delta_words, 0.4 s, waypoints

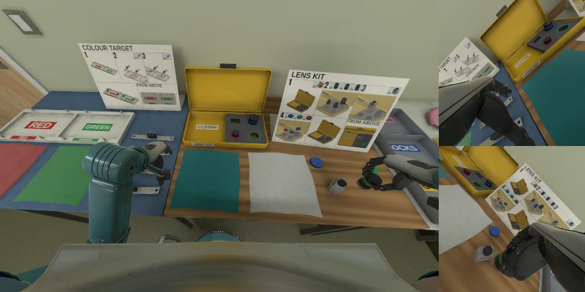R 475 430 175, 0 100 0, -5 0 100, 30, tips 15 24 124, 21 68 125, 3 70 125. L -184 445 231, 0 100 -4, 0 -4 -100, 96, tips 15 12 123, 21 -106 124, 4 -106 125. Base. Head 0 55. Camera 557, 0 82 57, 100 0 0

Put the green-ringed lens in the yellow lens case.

R left 114 up 4 away 92 tipaway 1 close 15t502525491i499485496m501492497 L right 0 tipaway 0 B500500500 E500500
